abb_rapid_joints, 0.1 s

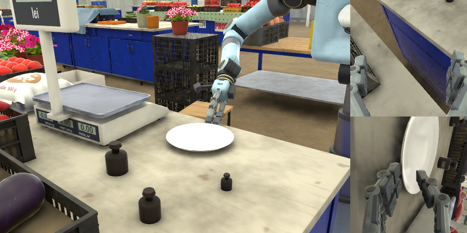R joints -37 57 126 3 -20 -45, 394 -336 888, 83 25 -50, 48 14 87, 24. L joints 21 29 111 54 -68 150, 591 257 1059, 74 -48 -47, -61 -76 -20, 104. Torso joints 466. Camera 1208 232 1262, -70 -62 -35, -66 75 -3
T_ROB_R: MoveAbsJ [-37.1,57.4,126.3,3.4,-20.0,-45.0], vmax, fine, tool0;
T_ROB_R: g_MoveTo 23.7;
T_ROB_L: MoveAbsJ [21.0,28.9,111.1,54.0,-67.8,149.7], vmax, fine, tool0;
T_ROB_L: g_MoveTo 104.0;
Set_torso [466.1];

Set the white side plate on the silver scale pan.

T_ROB_R: MoveAbsJ [-35.7,55.0,125.4,8.7,-20.1,-51.9], vmax, fine, tool0;
T_ROB_L: MoveAbsJ [21.0,29.0,111.1,54.0,-67.7,149.7], vmax, fine, tool0;
